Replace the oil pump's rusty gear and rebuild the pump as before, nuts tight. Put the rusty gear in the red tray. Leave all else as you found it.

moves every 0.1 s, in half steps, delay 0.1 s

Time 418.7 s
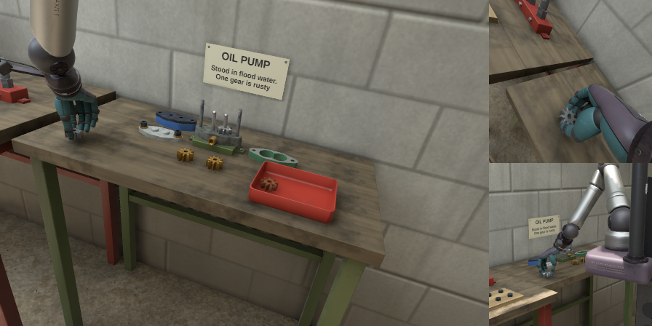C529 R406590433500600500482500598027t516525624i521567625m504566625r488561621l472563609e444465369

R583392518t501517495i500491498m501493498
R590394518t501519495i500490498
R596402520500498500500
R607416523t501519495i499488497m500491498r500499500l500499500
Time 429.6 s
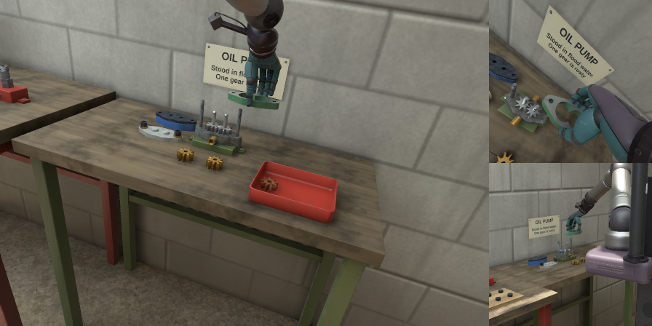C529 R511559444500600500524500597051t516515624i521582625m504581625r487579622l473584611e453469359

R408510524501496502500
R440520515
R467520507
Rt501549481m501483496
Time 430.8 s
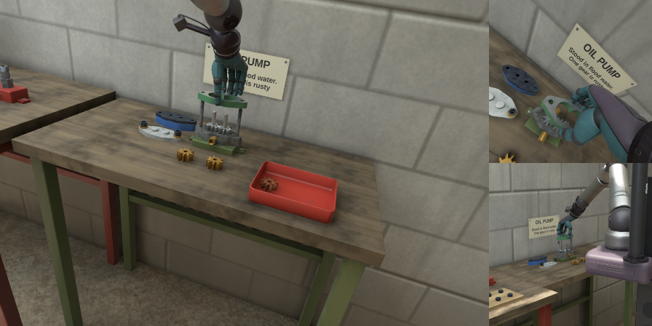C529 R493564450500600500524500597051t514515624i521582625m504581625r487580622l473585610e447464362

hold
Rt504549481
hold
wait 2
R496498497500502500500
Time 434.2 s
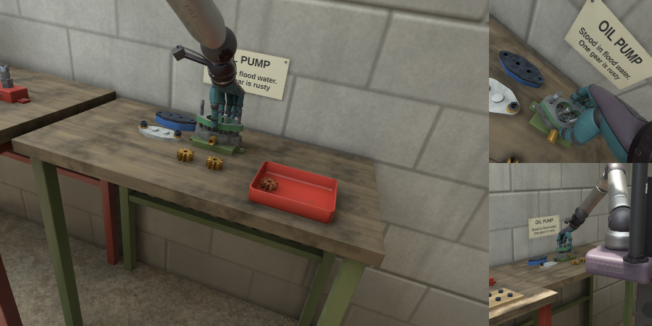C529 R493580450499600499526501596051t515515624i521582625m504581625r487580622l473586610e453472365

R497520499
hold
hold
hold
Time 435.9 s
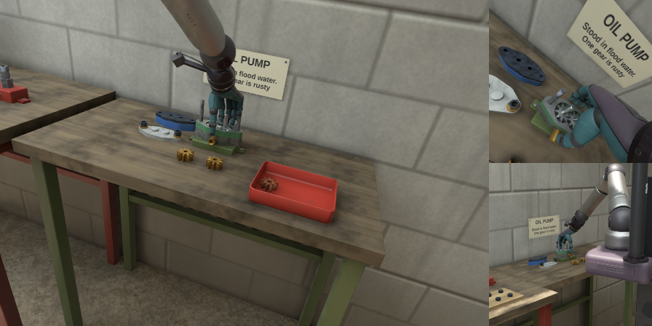C529 R493582450499600499526501596071t515504624i521590625m504590626r487591622l472592608e453474365

R471396518
R445414537500498500500
R420446558
R403472573
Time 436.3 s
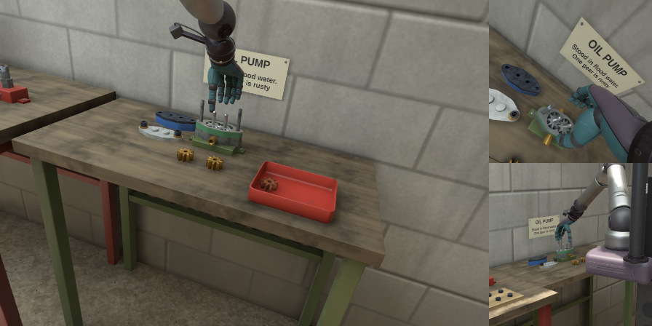C529 R490567452499600500526501596071t515504624i521590625m504590626r487591622l472592608e446464364

R394488580500498500500
R392496581502498499500
R392504581
R396514576502496499500
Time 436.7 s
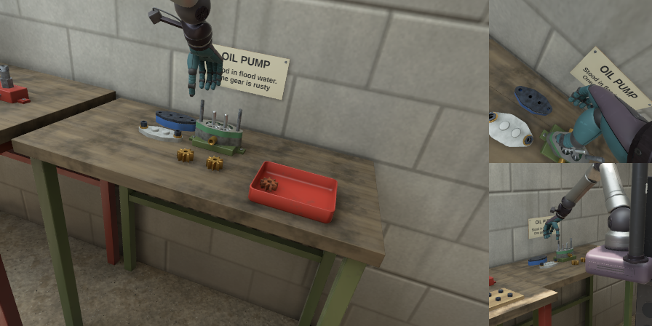C529 R475563465499600499525501597071t515504624i521590625m504590626r487591622l472592608e437461373

R417540560
R443564541
R469572522
R484562509
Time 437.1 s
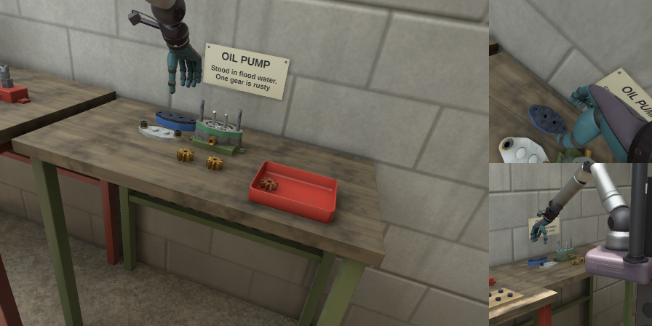C529 R461568476500600500524500597071t515504624i521590625m504590626r487591622l472592608e430463383

R494540501
hold
hold
hold
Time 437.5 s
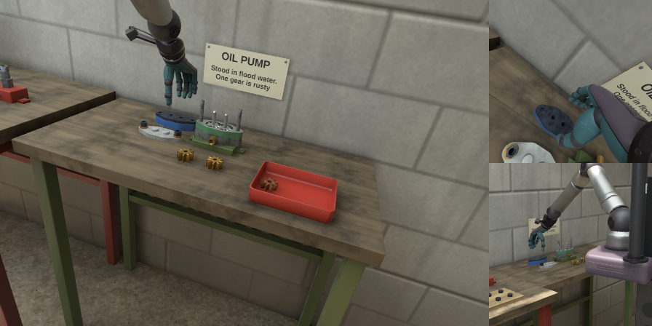C529 R459577477500600500524500597071t515504624i521590625m504590626r487591622l472592608e432467387

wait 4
R501498497
hold
hold
R501518497
R499536498
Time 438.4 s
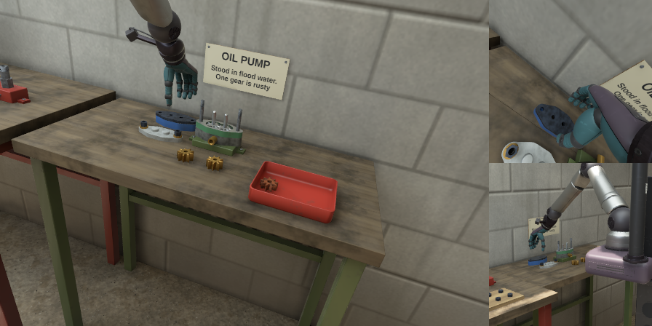C529 R459577477500600500523500597071t515504624i521590625m504590626r487591622l472592608e432467387

R499556498
R499566498
R501562497
R501554497
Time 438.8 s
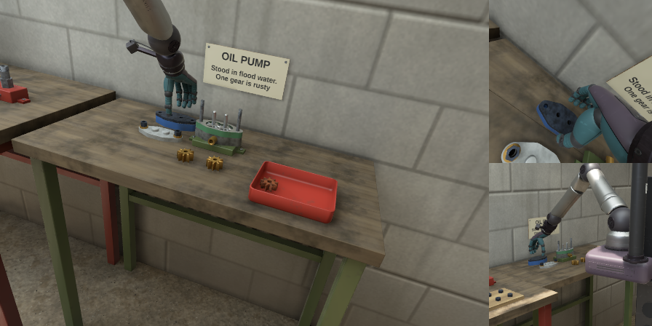C529 R459586477499600500523500597071t515504624i521590625m504590626r487591622l472592608e435472389

R499534498
hold
hold
hold
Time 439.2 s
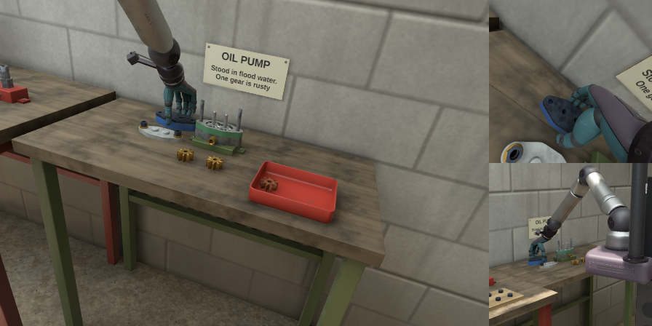C529 R459591477500600500524500597071t515504624i521590625m504590626r487591622l472592608e437476391

hold
Rt500506501i500495500m500495500r500496500l500495501
hold
Rt500506500i500495500m500495500r500496500l500495500
Ri500495500m500495500r500496500l500496500
Rt500503500i500495500m500495500r500496500l500496500
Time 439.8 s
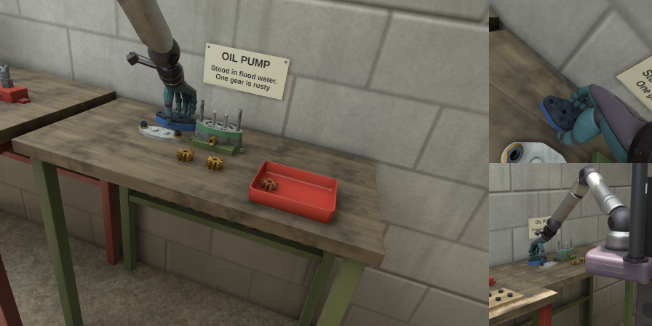C529 R459592477500600500524500597061t515509625i521585625m504585626r487587622l473586609e437476391

Rt500504500i499500500m500495500r500495500l500495500
Rt500504500i500501500m500500499r500495500l500495500
Rt500508499i500495500m500497499r500494500
Rt502527495i500484498m500491498
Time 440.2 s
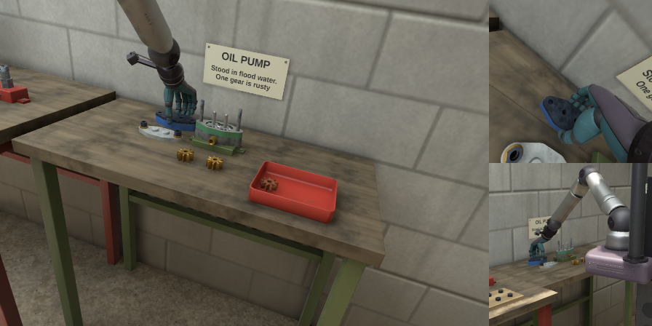C529 R459591477500600500524500597056t515512624i521584625m504582626r487581622l473580609e437476391

Rt504543487i499474496m500485497r500494499
Rt504548483i499472494m500484496r501492498
Rt504549482i499471494m500482496l500497500
Ri500470493
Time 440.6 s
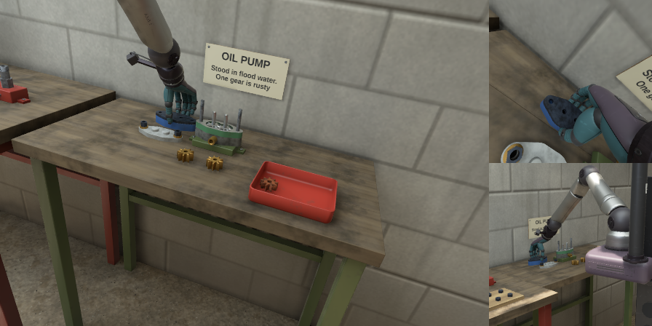C529 R459592477500600500523500597052t516515624i521582625m504581625r487579622l472579609e437476391

hold
Rt504549481
hold
R499496498
R499478498
R499456498
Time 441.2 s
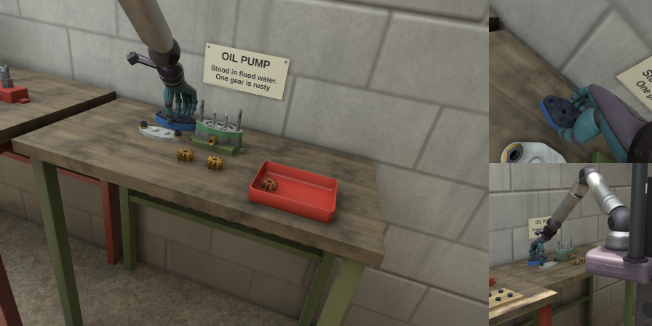C529 R459591477499600500523500597051t516515624i521582625m504581625r488579622l472576609e437476391

R499424498
R499400498
R501384497
R504380495t502549481m501482496
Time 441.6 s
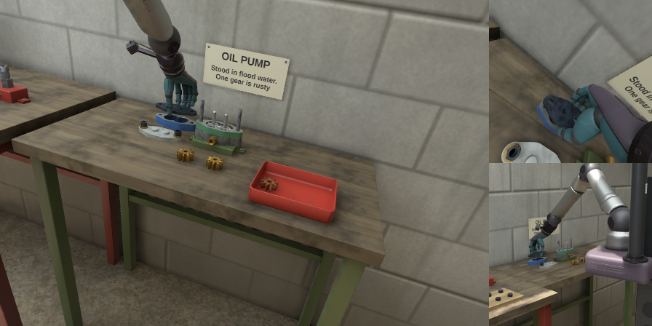C529 R459583477500600500523500597051t517515625i521582625m504580625r488579621l472576609e434470388

R523388480
R546404463
R572436441
R593464425500498500500
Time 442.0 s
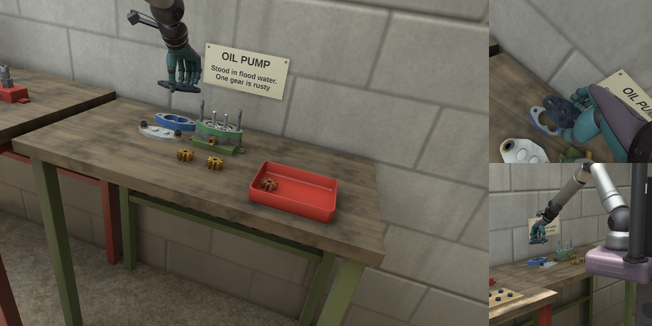C529 R462565475500600500524500597051t516515625i521581625m504580626r488579621l472576609e430461381

R604484416
R610492413
R610496413
R604498419
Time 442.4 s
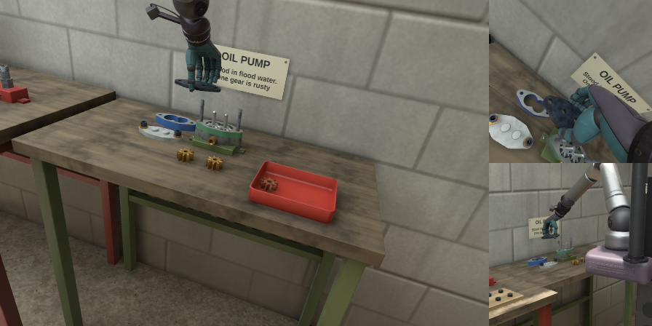C529 R478561462500600500523500597051t516515625i521581625m504580626r488579621l472576609e439460370

R582510434
R556520453
R527520474
R512512489
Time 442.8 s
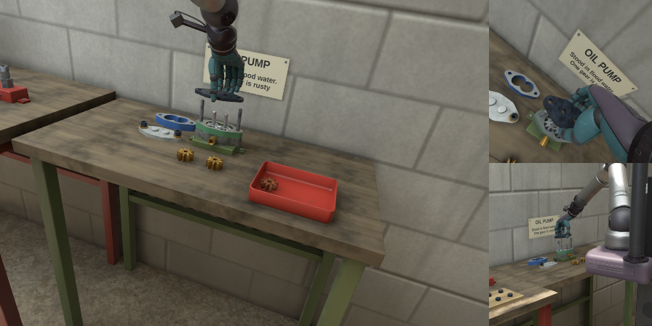C529 R492563451499600500523500597051t516515625i521581625m504580626r488579621l472576609e447464362

hold
hold
hold
R496500497t501549480
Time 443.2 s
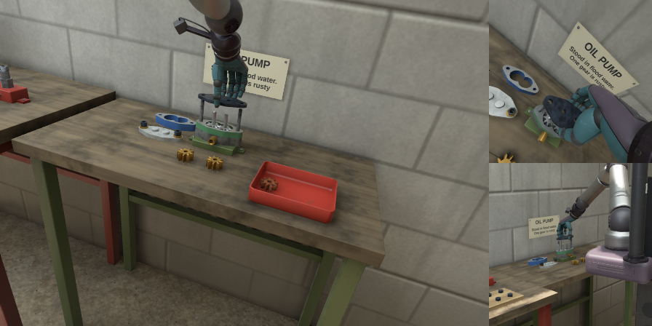C529 R494565450500600500523500597051t516515625i521581625m504580626r488579621l472576609e448465361

R496502497500502500500
R496504497
R497500499
hold
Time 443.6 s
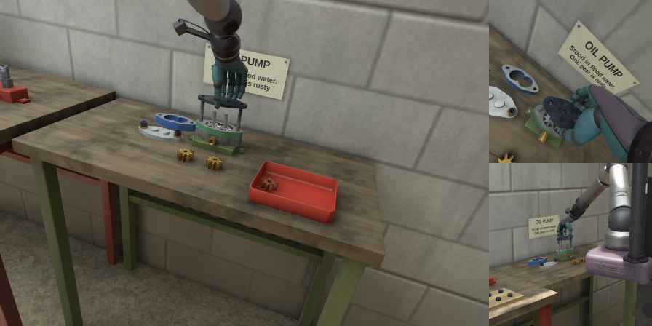C529 R494566450500600500523500597051t514515624i522581625m504581626r488579621l472576609e448465361

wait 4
R496496497t504549481i499471493m501482495r500493499
hold
hold
hold
R497496499500502500500
R497496499500504500500
R497496499500506500500t505549481
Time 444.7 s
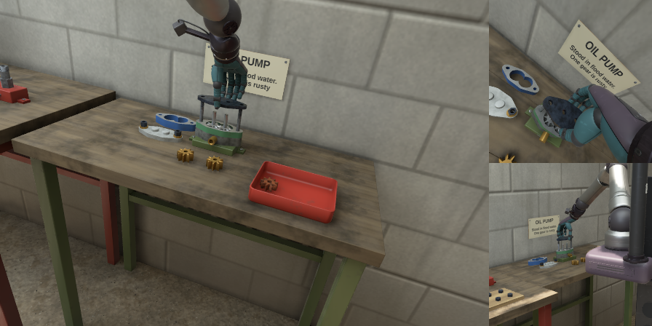C529 R493566450499600500524500597051t514514624i522581625m505581626r487579621l472576609e448465361

R496496497500506500500
hold
hold
hold
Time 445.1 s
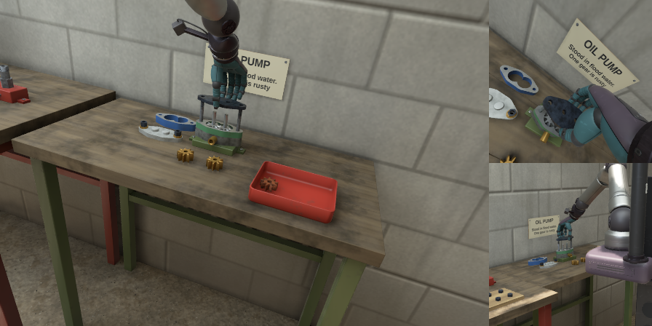C529 R493566450499600500527500596051t515514624i522581625m505581626r487579621l472576609e447465362

R498496501
hold
hold
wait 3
R498496497t506549480i498471493
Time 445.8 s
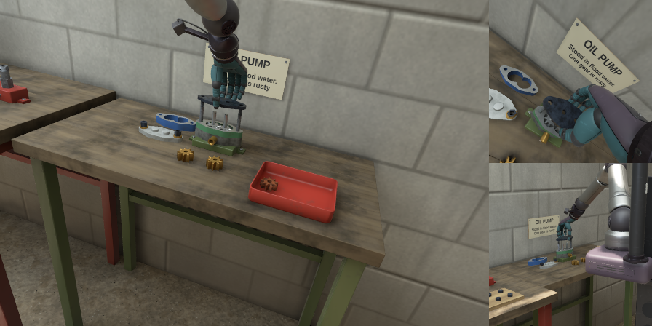C529 R493566450499600500527500596051t515514624i522581625m505581626r487579621l472576609e447465362

R498496497500498500500
hold
hold
hold
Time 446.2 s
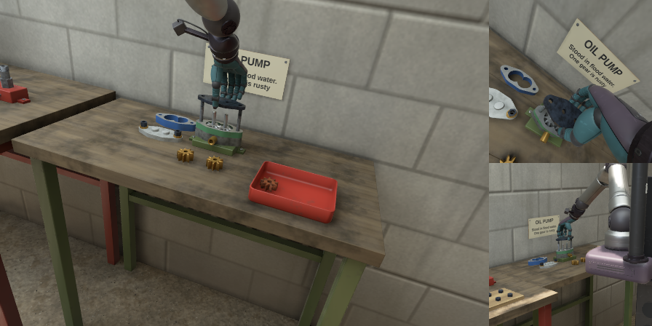C529 R493566450499600500526500597051t517515624i520581625m504580625r487578621l472576609e448465362

R499496498500498500500t502549481
R499496498501494502500
R499496498501492502500
R501496497500490500500
R501496497500494500500
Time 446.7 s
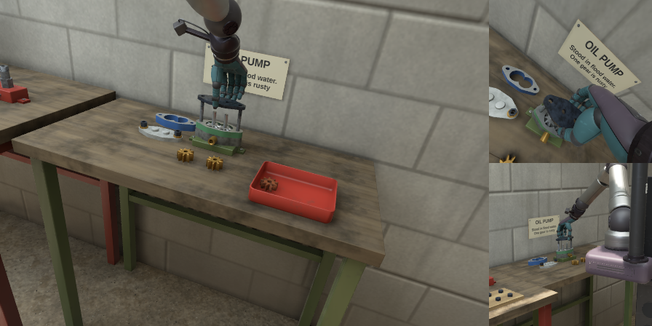C529 R493566450498600500524500597051t517515624i520581625m504580625r487578621l472576609e449466361

hold
Rt501549481r501494500
hold
hold
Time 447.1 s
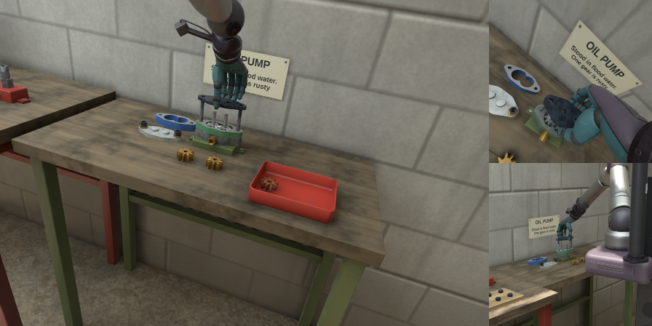C529 R494566450498600500521501598051t517515624i520581625m504580625r487578622l472576609e449466361

R496502497
R495506498
R495506498
Rt501549481r501493499
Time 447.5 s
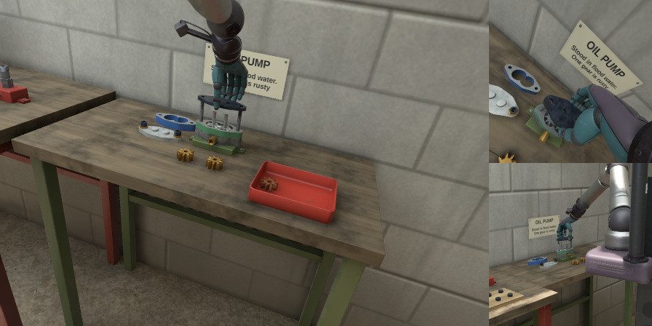C529 R494567450498600500521501598051t516515624i520581625m504580625r487578622l472576609e450467361

hold
hold
R499498498499500498500
R499502498
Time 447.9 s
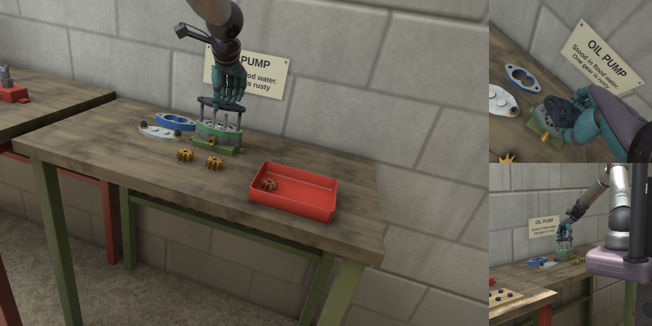C529 R493567450498600500521501598051t516515624i520581625m504580625r487579622l472576609e450467361

R499510498
R499518498
R499526498
R497528499
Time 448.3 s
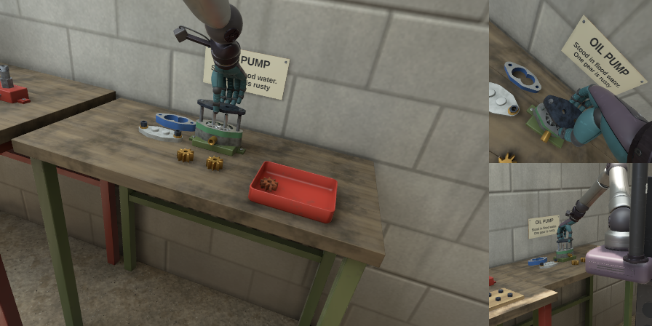C529 R493570450499600499521501598051t516515624i520581625m504580625r487578622l472576609e450468362

R496522497
Rt500549481i501471493
hold
hold
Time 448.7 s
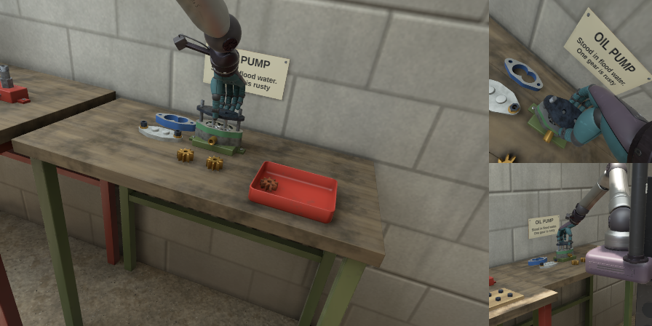C529 R493573450499600499521501598051t516515624i521581625m504580625r488579622l472576609e452470362

hold
R499510498501500497500
R499524498
R499532498
R499534498
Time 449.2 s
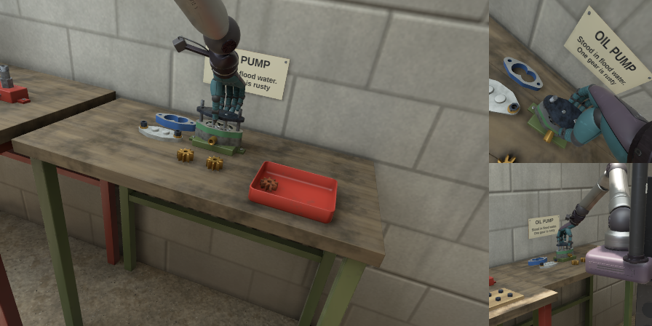C529 R493575450500600500522500598051t516515624i521581625m505580625r488579622l472576609e452471363

R499530498
R497524499
R497516499
hold
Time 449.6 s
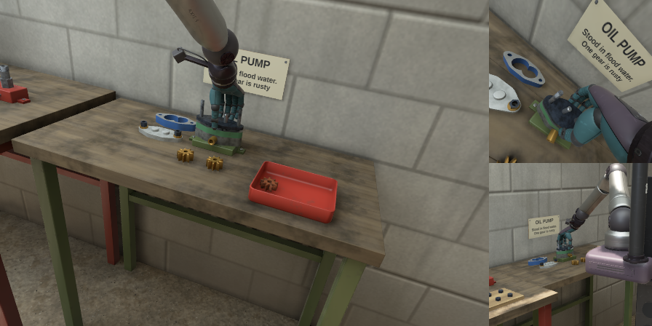C529 R494581450500600500522500598051t516515624i521581625m505580625r488579622l472576609e454474363

hold
hold
R499500498500500500500t499527494i500485498m500491498r500496499
Rt501500500i500499500m500499500r500499500
Rt500498500i500502500m500502500r500502500l500502500
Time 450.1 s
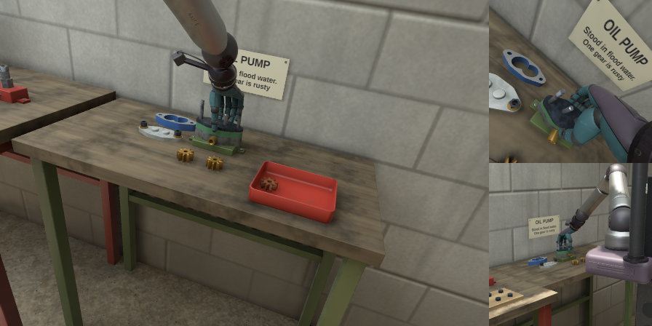C529 R494582450500600500522500597052t516514624i522581625m505580625r488579622l472576609e455475363

R498500497t500497500i500504500m500504500r500505500l500505500
Rt499488499i500510500m500511500r500511500l500512500
Rt499487499i500514500m500512500r500511500l500513499
R497498499t499493500i500507500m500506500r500506499
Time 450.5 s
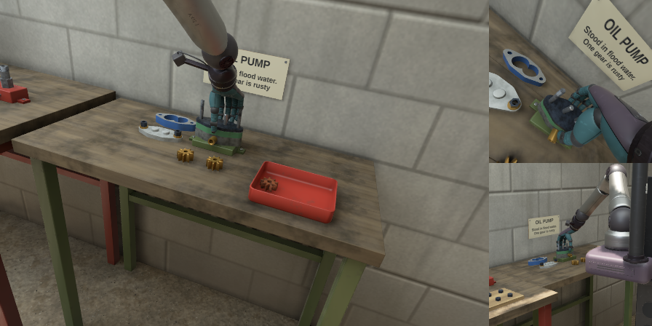C529 R494582450500600500522500597068t516506624i522589626m505588626r487586622l472585610e455475363

Rt500500501i499498500m500499500
R497486499t500503501l500502500
R497464499t500503500
R498432497l501500500
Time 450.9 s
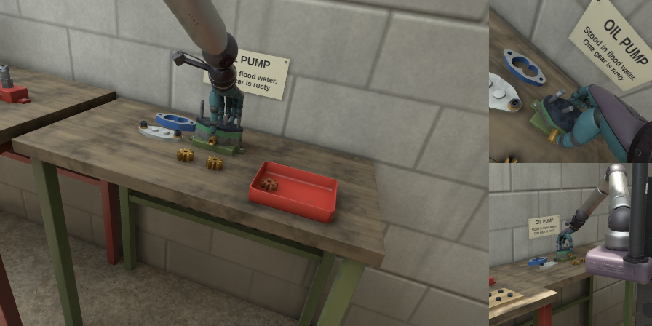C529 R494581450500600500522500597073t515503625i521590626m505590626r487590621l472592608e455475363

R498400497i500499500
R500392475500506500500
R500408438500514500500
R502438401500520500500l499500500
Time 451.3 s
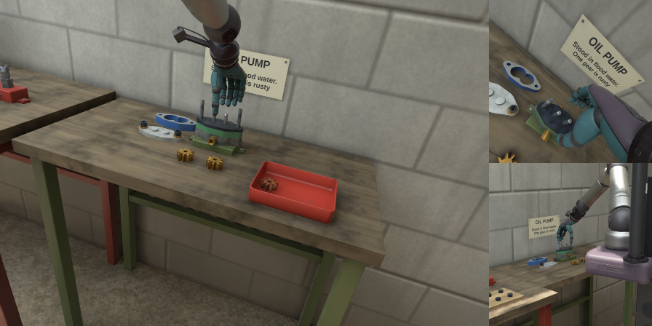C529 R494567448500600500524500597071t515504624i521589626m505590626r487590621l473591608e450467361

R504466376500526500500
R503496370500526500500
R502526377500526500500
R502556401500520500500
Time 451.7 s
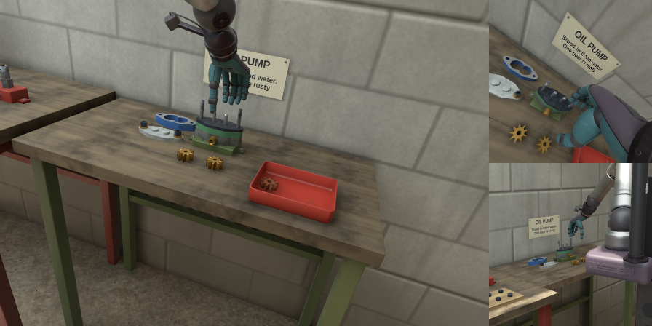C529 R494562430500600500537500593071t515504624i521589626m505590626r487590621l472591608e444457350

R501580436
R499586466500506500500
R498580485
R497556495
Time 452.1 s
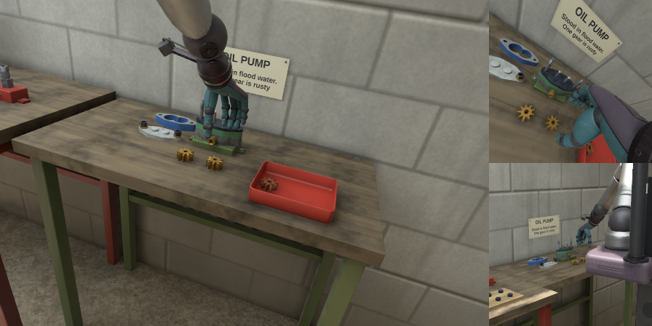C529 R494574419500600500543500590071t515504624i521589626m505590626r487590621l472591608e447459343

R498532497
hold
hold
hold
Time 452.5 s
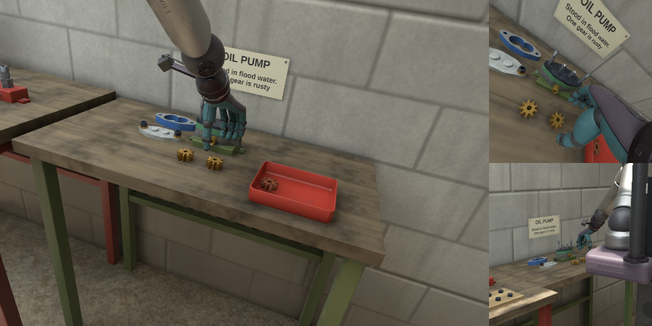C529 R494580419500600500543500590071t515504624i521589626m505590626r487590621l472591608e451463343

hold
R497518499t500506500i500496500m499495500r500494500l500494501
R497536499
R497554499i500496500m500495500
R497560499t500501500i500501500m500500499r500497500
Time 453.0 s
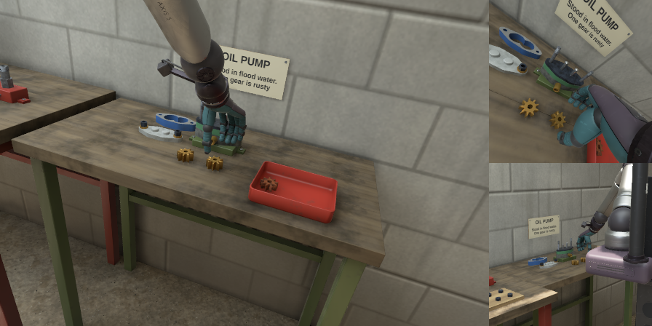C529 R494583419500600500543500590062t515509624i521586626m504586626r488585621l472585609e453465343

R497556499t500510500i500495500m500497499
R496548497t500502500i500497500m500498500
R498532497500498500500t501512499i500494500m500496500
Rt500497500i501500500m500499500
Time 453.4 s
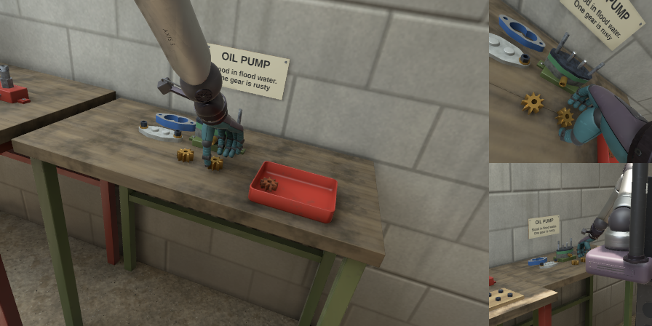C529 R494592419500600500543500590053t515514624i521582626m504583625r488583621l472585609e458471344

hold
R497500499500500500500i500501500
hold
hold
Rt500505500i500495500m500495500r500495500l500496500
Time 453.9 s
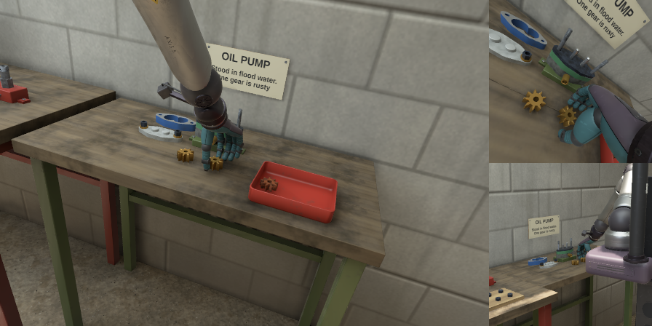C529 R494594419500600500543500590055t515512624i521582626m504582625r488583621l472585609e459473343

hold
Rt500505500i500495500m500495500r500495500l500496500
Rt500504500i500495500m500495500r500495500l500496500
Rt500504500i500495500m500495500r500495500l500496500
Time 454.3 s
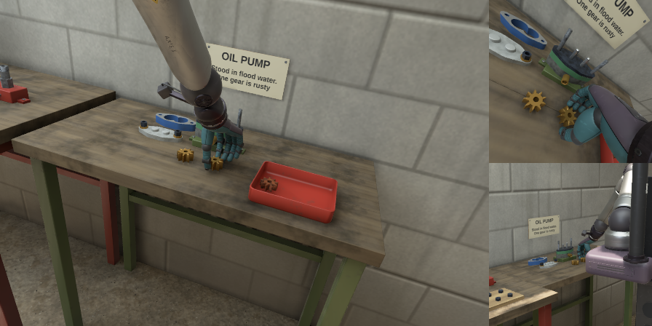C529 R494594419500600500543500590045t515517624i521577626m504577625r488578621l472581609e459473343

Rt500504500i500494500m500495500r500495500l501496500
Rt500504500i500494500m500495500r500495500l501496500
Rt500504500i500494500m500495500r500495500l500496500
Rt500504500i500494500m500495500r500496500l500496500
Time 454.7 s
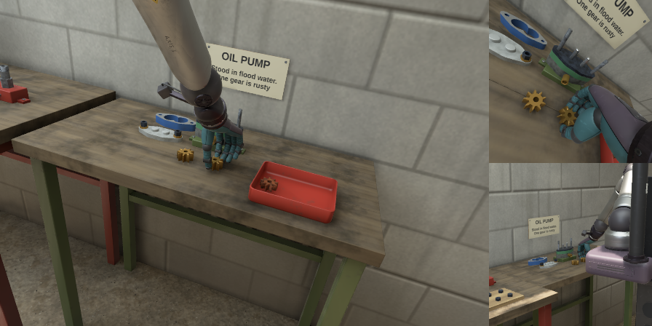C529 R494594419500600500543500590034t515521624i521570626m504570625r488571621l473575609e459473343

Rt500504500i500494500m500495500r500496500l500496500
Rt500499500i500499500m500495500r500496500l500495500
Rt500504499i500496499m500499500r500493500l500491500
Rt501513497i500493498m500499499
